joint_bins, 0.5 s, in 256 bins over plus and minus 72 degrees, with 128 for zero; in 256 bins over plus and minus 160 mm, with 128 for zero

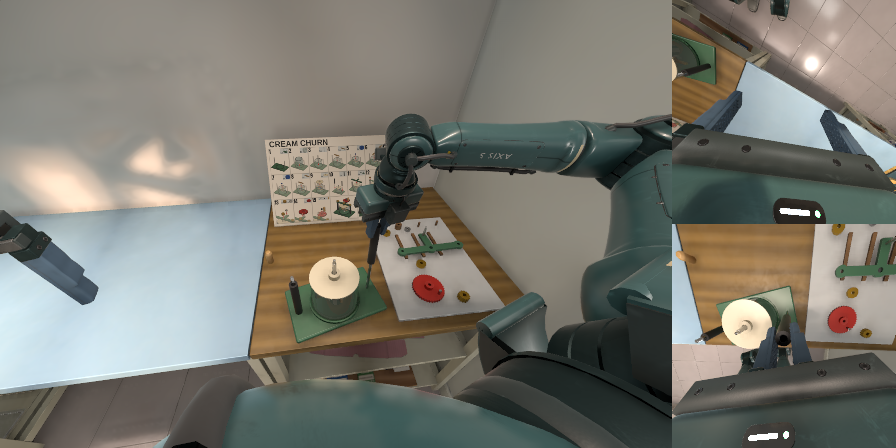R joints 108 68 -102 128 -93 84 64, 393 -261 1084, 21 -1 -98, -6 -100 0, 18. L joints 114 57 -84 122 -64 104 -111, 338 214 1201, 0 0 -100, 0 100 0, 110. Torso joints 474. Base. Camera 106 -35 1410, 69 -31 -66, -42 -91 0

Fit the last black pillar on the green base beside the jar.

110 127 119 128 106 112 133 0 128 128 128 128 128 128 128 255 128 128 128 128
